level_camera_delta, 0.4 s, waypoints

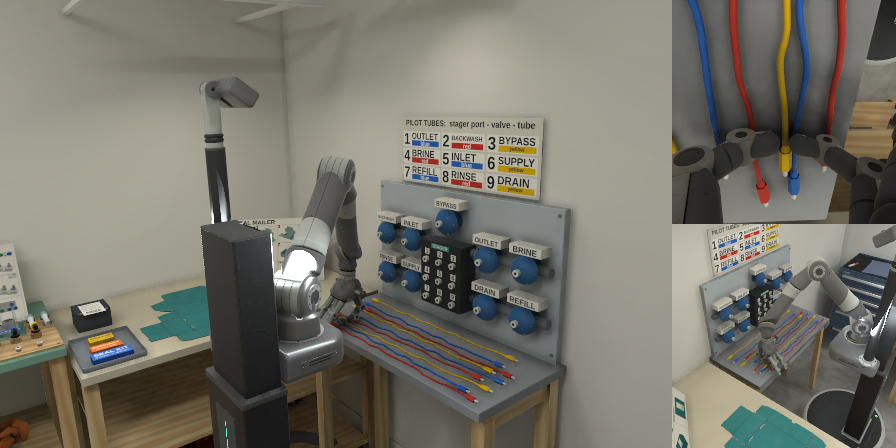R 7 804 1822, -6 100 1, -83 -5 -56, 9, tips 0 -17 157, 30 117 163, 0 15 158, -30 117 163. Base. Camera 810, -1 23 97, 100 4 0

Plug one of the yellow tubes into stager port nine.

R500501500500500500514t500492500i500507494m500505503r500507494
